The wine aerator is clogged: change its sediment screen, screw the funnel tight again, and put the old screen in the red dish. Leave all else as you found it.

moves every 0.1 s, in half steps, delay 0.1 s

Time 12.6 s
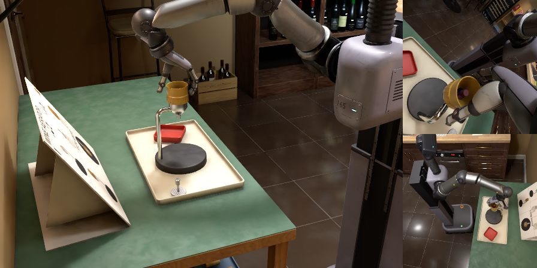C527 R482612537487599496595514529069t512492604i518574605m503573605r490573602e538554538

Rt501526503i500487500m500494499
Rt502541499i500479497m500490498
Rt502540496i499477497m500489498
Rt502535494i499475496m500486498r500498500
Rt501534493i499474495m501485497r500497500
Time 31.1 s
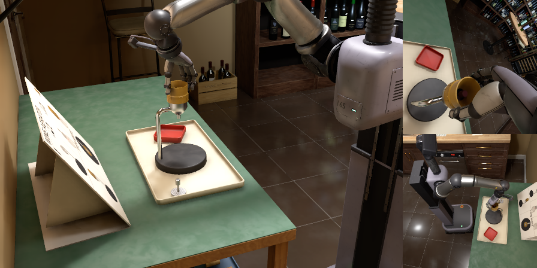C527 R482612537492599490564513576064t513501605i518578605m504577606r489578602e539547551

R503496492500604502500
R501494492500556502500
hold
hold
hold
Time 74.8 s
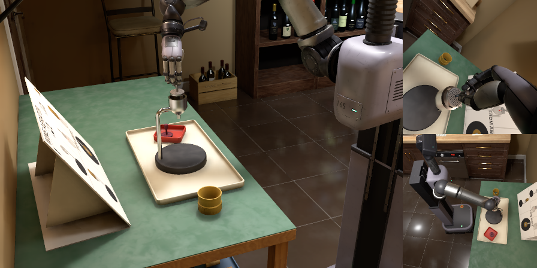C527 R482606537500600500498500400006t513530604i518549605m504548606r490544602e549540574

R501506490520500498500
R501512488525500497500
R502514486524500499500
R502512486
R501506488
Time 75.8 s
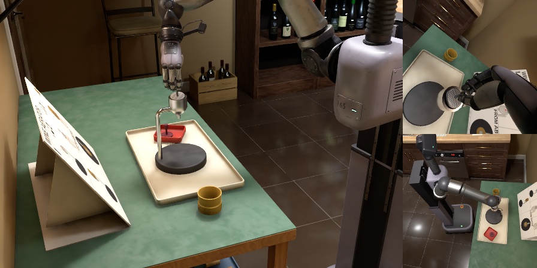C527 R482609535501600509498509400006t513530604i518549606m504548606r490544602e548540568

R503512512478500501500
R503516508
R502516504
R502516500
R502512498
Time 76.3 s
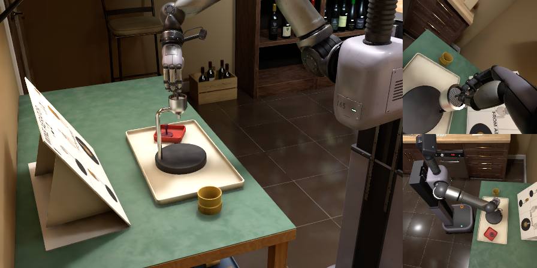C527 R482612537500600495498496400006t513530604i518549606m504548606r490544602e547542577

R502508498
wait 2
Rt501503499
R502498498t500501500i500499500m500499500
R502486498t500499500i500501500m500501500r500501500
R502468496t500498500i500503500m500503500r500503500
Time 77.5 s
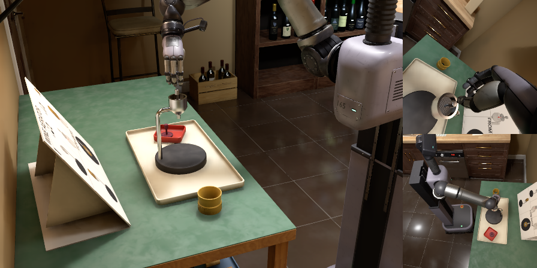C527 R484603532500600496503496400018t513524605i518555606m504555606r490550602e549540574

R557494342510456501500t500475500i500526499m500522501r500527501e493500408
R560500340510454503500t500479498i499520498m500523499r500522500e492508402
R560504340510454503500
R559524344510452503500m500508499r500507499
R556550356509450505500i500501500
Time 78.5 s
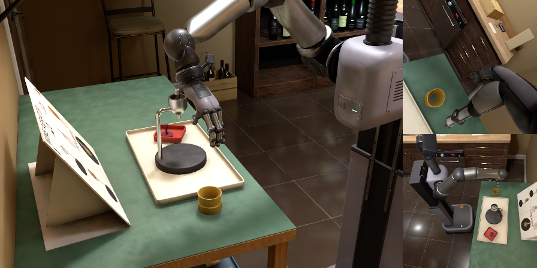C527 R502620481494599509561511421080t513489603i518589604m503590605r490589602e541550538

R504658500502486504500
R504614500
R504562500
R504520500500498502500
R504504500
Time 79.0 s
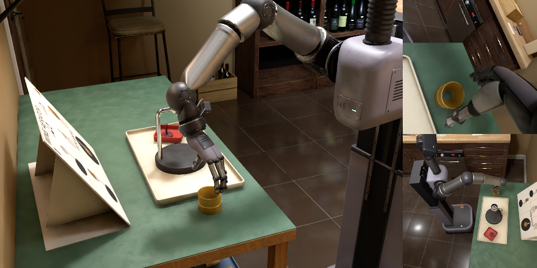C527 R502647480491599510569513429080t513490603i518589604m503590605r490589602e534561533

hold
R502498500500500500500
R500512500t500504501i500495501m500495500r500495500
R500534500
R502556500t500504501i500494501r500495500
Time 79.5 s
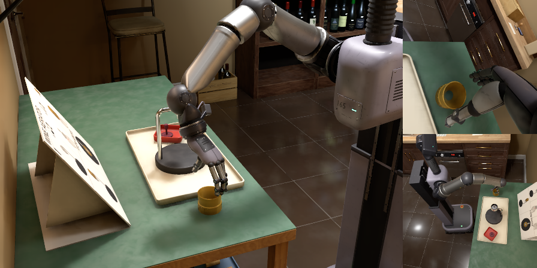C527 R502649480491599510569514429080t513491604i518586605m503587605r490587602e534562533

R502562500t500507500i500495500m500495500r500495500
R502556500i500496500m500495500r500495500
R502542500i500496500r500495500
R502528500t500505500i500496500m500495500r500495500
R502514500t500506500i500496500m500495500r500495500
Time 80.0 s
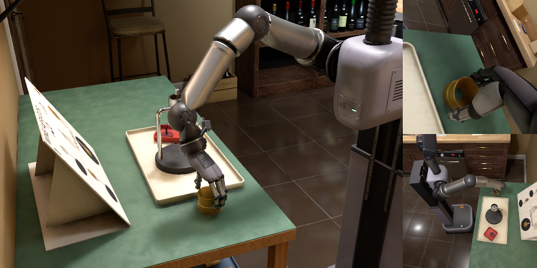C527 R502660480491599510569514429067t513499604i517579606m503580605r490579602e530568531

R502508500t500507500i500496500m500495500r500495500
Rt500506500i500496500m500495500r500495500
Rt500506500i500496500m500495500r500495500
Rt500505500i500501500m500495500r500495500
Rt500502500i501500500m500500499
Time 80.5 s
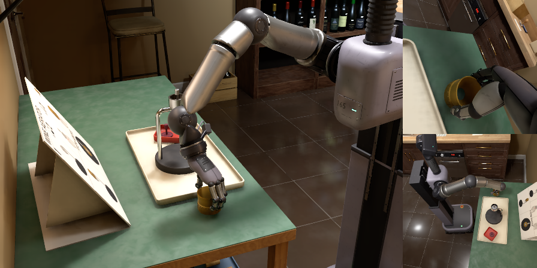C527 R502661480491599510569514429055t513506604i517574605m504574605r490572602e530569531

Rt500517499i500491500m500496499
Rt502532494i500482499m500491499
Rt503541488i499476497m500487498
Ri499476497m500486498
Rt504540487i499473496m501484498r500498500
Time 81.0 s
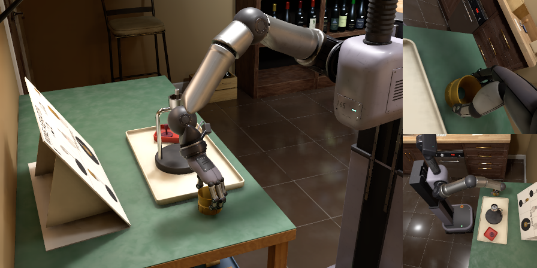C527 R502661480491599510569514429051t513511604i518574605m503574605r490569602e530569531

R502492500
R502478500e510486497
R502452500m500484497
R504422498
R504388498500496500500
R504362500500488500500m501484497r500494499
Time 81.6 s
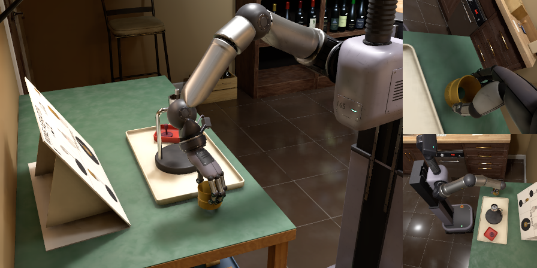C527 R502655480490599510569514429050t513511605i518574605m503574605r490568602e532566532

R502344500500478500500
R502336500500470500500e535452510
R502334502502464500500t503540486r500497500
R501334506502460500500i499473495r500499500
R495342526502452500500
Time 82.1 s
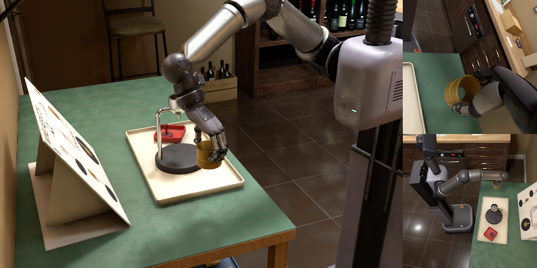C527 R502626480489599508579514440050t514510605i518574605m503573605r489566602e538555535

R483358554500444500500
R471390591500440500500
R457430624500438500500
R450464643502436498500
R445486653502436498500
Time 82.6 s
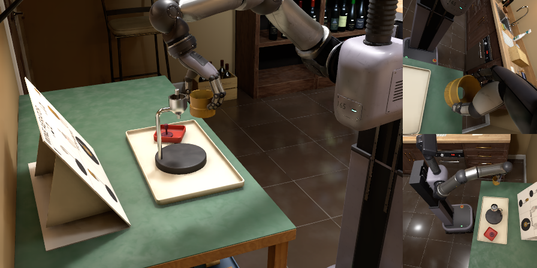C527 R498599492486599503595514473050t514511605i518574605m503573605r489566602e538552539

R445496657502438498500e481498560
R445498657500438500500
R450506647500438500500
R459520626502436500500t502540486r501498500
R465536605502434500500e475520574
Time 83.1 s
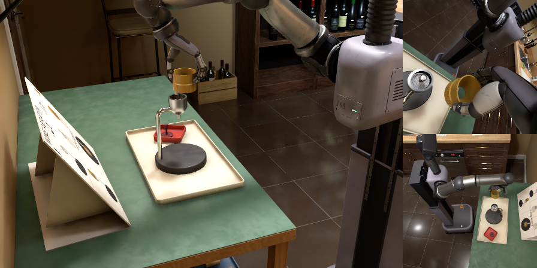C527 R486597522486599497598514515050t514511605i518574605m503573605r489566602e534552552

R477532570502448500500e473524571
R487520539e479522554
hold
hold
hold
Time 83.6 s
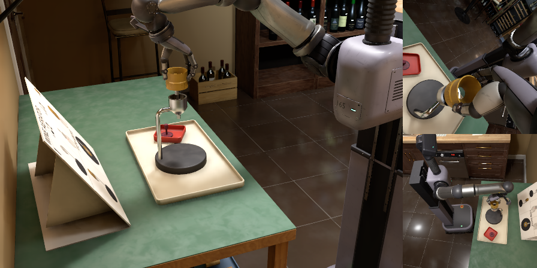C527 R481602537488599493588514544050t513510605i518574605m503573605r490566602e530555563

hold
R506514501497500508500
R510528501492500513500
R516534504490500517500
R516530504490500517500
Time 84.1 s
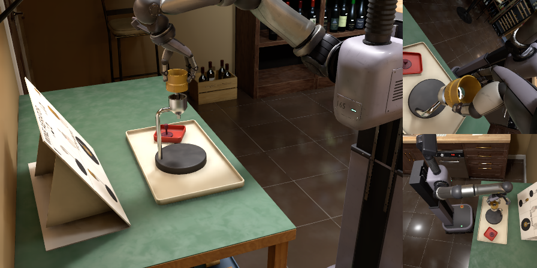C527 R482604537485599492588517545050t513510605i518574605m503573605r490566602e531554565

R512524503
R506518499
R500512496
R495506493
R493502493502500496500
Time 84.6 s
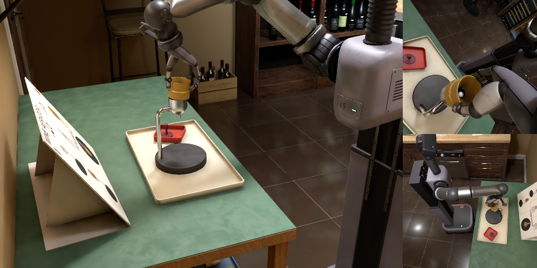C527 R483610537478597488586525544050t513510605i518574605m503573605r490566602e533553571

R495502495505500491500
R497502496508500487500
R497504496508500485500
R498506496508500487500
R500506498505500489500
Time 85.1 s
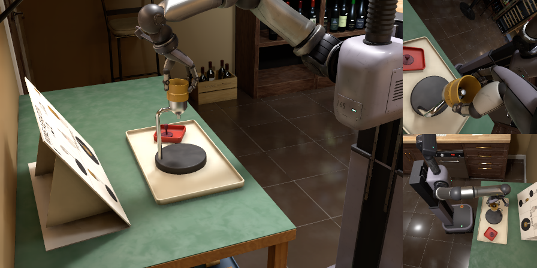C527 R482611536484598491588518544050t513511605i518574605m503573605r490566602e530555567

hold
hold
hold
hold
R504504498e495506505
Re490514517
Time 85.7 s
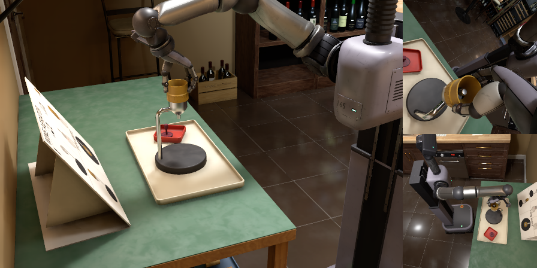C527 R482611536489599494588513545050t513510605i518573605m503573605r490566602e529557564

Re482526528
Ri498474496m501486498r501500500e480532532
Re478536532
Re481536528
R502504498500516502500
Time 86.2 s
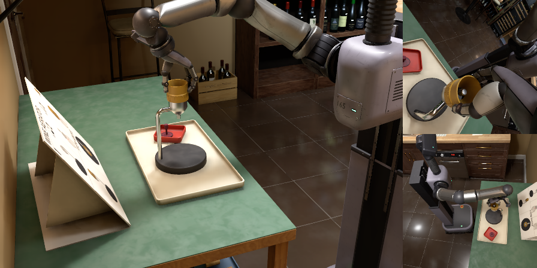C527 R482611536489599494588513545050t513510605i518573605m504573605r490566602e526561568

R502504498502536502500r500498500
R502504498502576502500
R502504496500614502500
R502504496500642502500e509506560
R500504498500656502500t504541486r501500500
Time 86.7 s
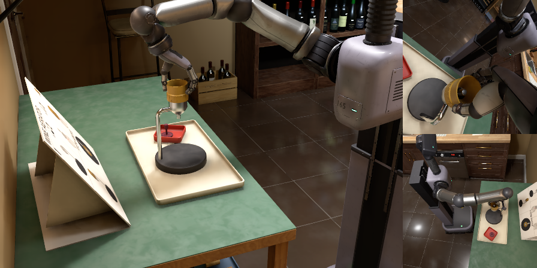C527 R482611537486599500599514504051t513510605i518573605m504573605r490566602e525565572

R500504498500662500500
R500504498500664500500
R500504498500664500500r500498500
R500504498500664500500
R500504498498664500500
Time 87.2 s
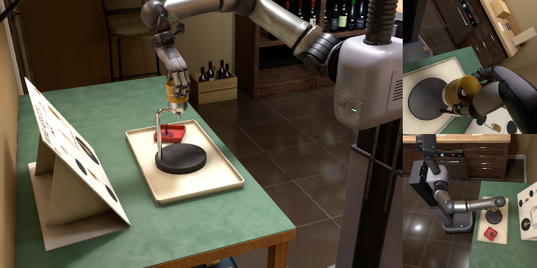C527 R482611537493599513548515414051t513510605i518573605m504573605r490566602e531563588

R500504498498662500500
R500504498498642502500
R500504498500616500500e561438497
R500504498500594500500e538466503
R500504498500584498500e513508524
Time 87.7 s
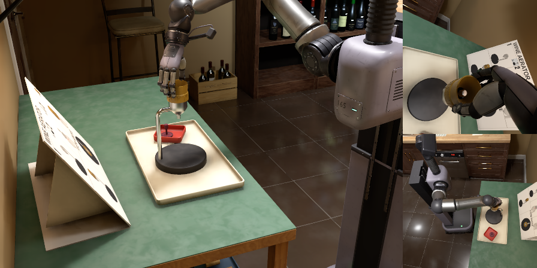C527 R482611537507599512455514412051t513510605i518573605m504573605r490566602e544554597

R500504500500590500500r500499500e500528534
R500504500500604500500e498520520
R500504500502620500500e506484485
R500504500502638500500e515444439
R500504500502650500500
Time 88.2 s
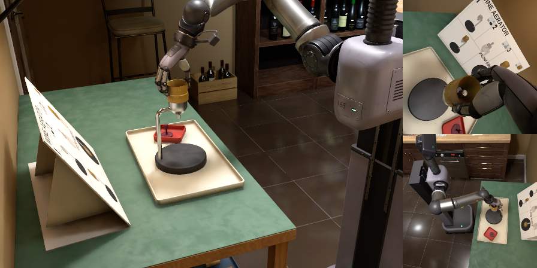C527 R482611537513599505409514461051t513510605i518573605m504573605r490566602e546554601

R502504500500660500500e518418371
R502504500500662500500
R502504500500664500500e495460358
R502504500502664500500
R502504500502664500500
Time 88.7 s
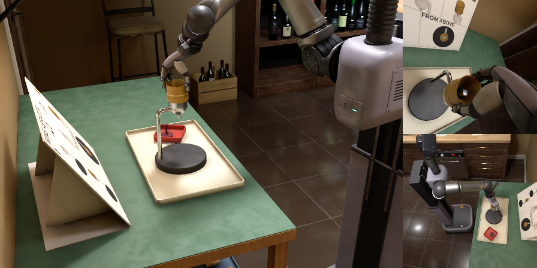C527 R482611537511599490423515562051t513510605i518573605m504573605r490566602e549540577

R502504500502664500500
R502504500500662500500
R504504498500662500500e451544426
R504504498500662500500
R504506500500664498500e457550438
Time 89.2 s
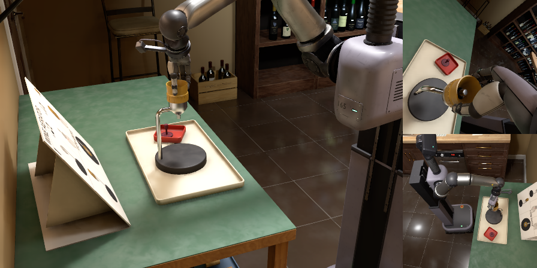C527 R482611536496599487523514596051t513510605i518573605m504573605r490566602e544543554

R504506498500664498500e471548426
R502504498500652500500e481544425
R502502496500606502500r501501500
R502502498498558502500
hold
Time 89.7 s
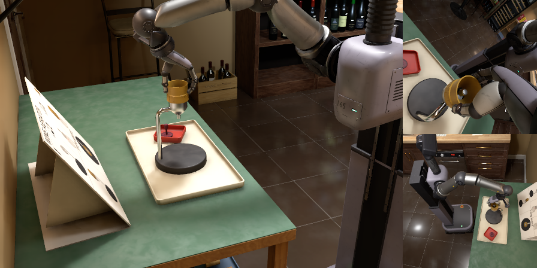C527 R482612536487599496593514535051t513509605i518573605m504572605r490566602e537552542

R502504498r500498500
hold
Rt503540487i499476496m501487498
R502504498500500500500t501520497i499488499m500494499r500499500e501504490
R502504498500498500500t500499500i500501500m500500501r500501500e504504486
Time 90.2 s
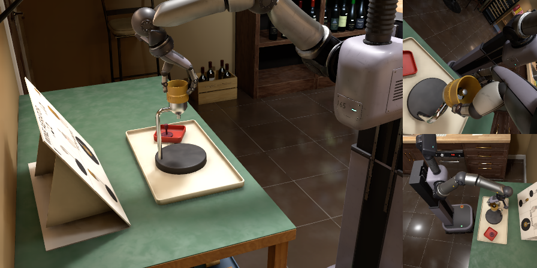C527 R482612536487599496595514529051t513509605i518573605m504572605r490566602e537553541

R502504498500486500500t500498500i500502500m500502500r500503500e509504479
R502502500500470502500t500498500i500503500m500503500r500504500
R500502500500436502500t500497500i500503500m500504500r501505500
R500498502500396502500t500489499i500508500m500509500r500510500
R500496502500364502500t500493500
